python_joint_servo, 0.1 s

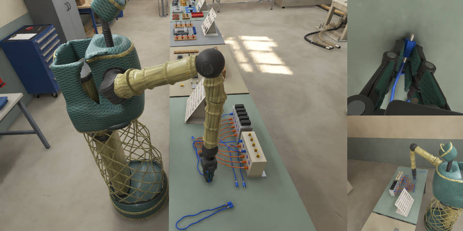R joints 119 21 -14 117 32 2 28, 531 -469 23, 0 -7 -100, -99 -10 1, 13. Torso joints 834. Base. Camera 307 -1196 1141, 4 76 -65, 99 -10 -5
arm.servo_j([2.074, 0.366, -0.248, 2.044, 0.551, 0.040, 0.484])
arm.gripper.move(0.013)
torso.move(0.834)
base.move(0.000, 0.000, 0.000)

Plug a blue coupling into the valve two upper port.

arm.servo_j([2.128, 0.312, -0.267, 2.072, 0.551, 0.001, 0.483])
arm.gripper.move(0.007)
